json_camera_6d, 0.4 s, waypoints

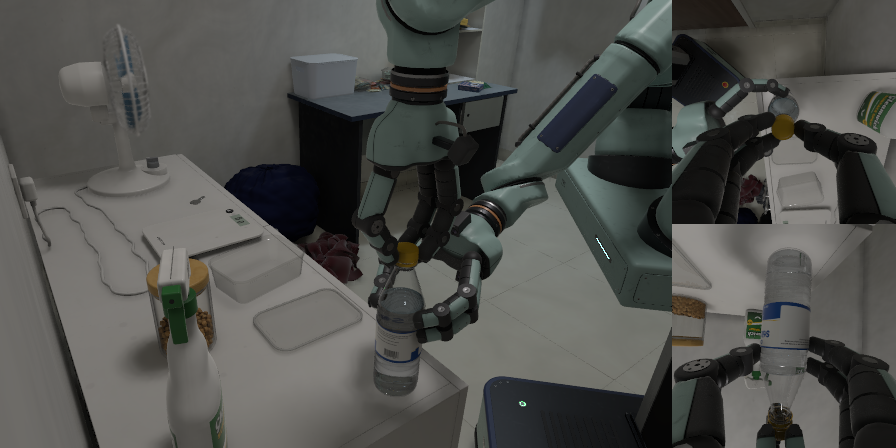R 88 110 645, -67 59 -44, 70 33 -63, 53, tips 0 -38 176, 15 37 178, -15 37 177. L 83 26 600, -1 89 45, -82 25 -52, 19, tips 0 23 176, 15 -20 178, -15 -17 177. Camera 510, 1 -89 -45
{"right": {"position": [0.088, 0.110, 0.645], "rotation": [0.233, 0.735, 0.636, 0.701, 0.326, -0.634], "gripper": 0.053, "thumb": [0.000, -0.038, 0.176], "index": [0.015, 0.037, 0.178], "middle": [-0.015, 0.037, 0.177]}, "left": {"position": [0.083, 0.026, 0.600], "rotation": [0.574, 0.375, -0.728, -0.819, 0.247, -0.518], "gripper": 0.019, "thumb": [0.000, 0.023, 0.176], "index": [0.015, -0.020, 0.178], "middle": [-0.015, -0.017, 0.177]}}

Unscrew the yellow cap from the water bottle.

{"right": {"position": [0.088, 0.114, 0.647], "rotation": [0.237, 0.733, 0.638, 0.699, 0.328, -0.636], "gripper": 0.038, "thumb": [0.000, -0.009, 0.167], "index": [0.015, 0.015, 0.172], "middle": [-0.015, 0.014, 0.171]}, "left": {"position": [0.083, 0.025, 0.599], "rotation": [0.662, 0.344, -0.666, -0.750, 0.288, -0.596], "gripper": 0.004, "thumb": [0.000, -0.004, 0.164], "index": [0.015, 0.002, 0.169], "middle": [-0.015, 0.004, 0.169]}}
